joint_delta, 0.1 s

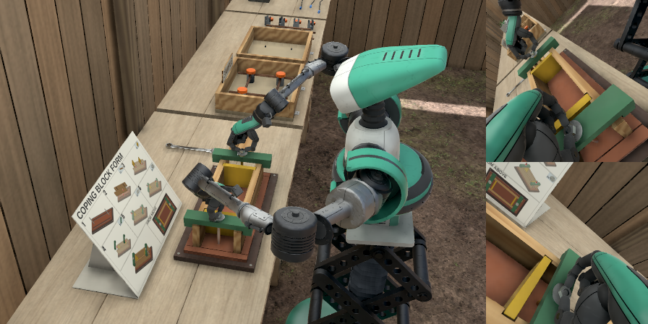R joints 120 67 -113 135 60 -68 72, 440 -171 136, -1 1 -100, 100 6 -1, 5, tips 18 31 107, 19 60 110, 7 44 64, -10 41 57, -22 41 52. L joints 114 62 -109 104 129 -66 -66, 443 174 136, 0 1 -100, 13 99 1, 5, tips 18 -31 107, 19 -59 109, 6 -45 63, -10 -42 56, -22 -41 51. Torso joints 249. Base. Camera 155 1352 1148, 15 -81 -56, -98 -20 3

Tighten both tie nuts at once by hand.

R498385508480506314808495t500505496i501489494m500501499r500501499l500501499 L475412517400558346265495t500497497i501509496m500500500r500498499l500499499 T499 B500500500
